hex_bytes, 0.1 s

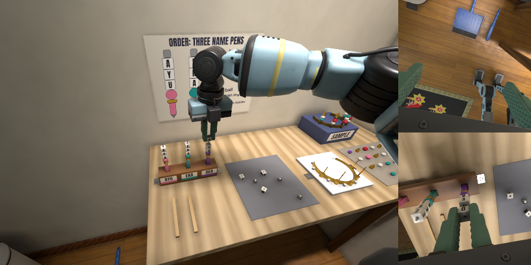R 29 296 387, 1 100 0, 97 0 25, 14. L -471 219 127, 0 100 0, 95 0 31, 110. Base. Head -18 36. Camera 464, 0 59 81, 100 0 0

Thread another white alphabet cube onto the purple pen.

8007FF82A800800800FF4800800800800800800000800800800800800
